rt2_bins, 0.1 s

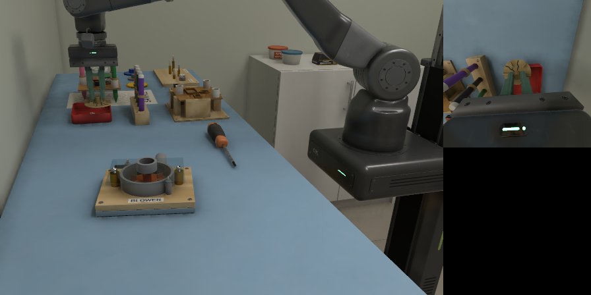R 711 -240 897, 0 1 -100, 100 1 0, 14. Base. Camera 682 799 1172, -26 -89 -38, -96 27 3

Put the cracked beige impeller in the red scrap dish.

0 132 117 127 128 128 128 255 128 128 128
